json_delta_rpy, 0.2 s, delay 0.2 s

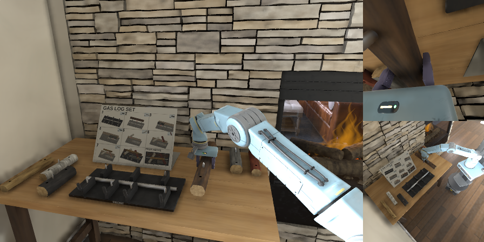R 664 -332 63, 1 0 -100, 94 33 1, 55. Base. Camera 189 520 615, 52 -78 -33, -84 -55 -2

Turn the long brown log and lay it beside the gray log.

{"arm": {"position": {"x": -16.3, "y": 0.4, "z": 6.7}, "rotation": {"roll": 0.2, "pitch": 0.1, "yaw": -8.1}, "grip": 0.64}}
